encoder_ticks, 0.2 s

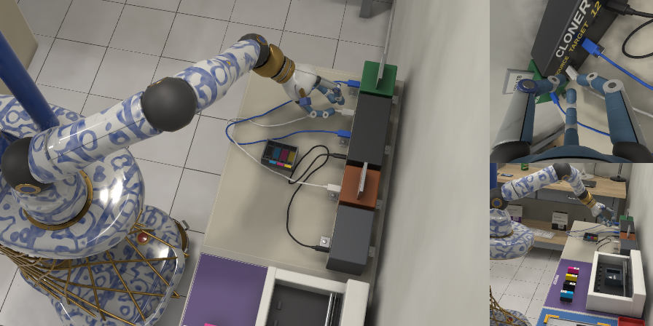R joints -28 59 45 89 -111 60 -68, 541 475 72, 77 15 -62, -60 -15 -78, 20, tips 0 -19 146, 16 9 145, -14 8 146. Torso joints 507. Base. Camera 692 -263 1303, -21 37 -90, 91 41 -4
1735,2715,2561,3055,789,2729,1280,20,0,-19,146,16,9,145,-14,8,146,507,0,0,2048

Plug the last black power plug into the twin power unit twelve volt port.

1733,2718,2559,3055,781,2728,1287,18,0,-18,146,14,8,145,-12,7,146,507,0,0,2048
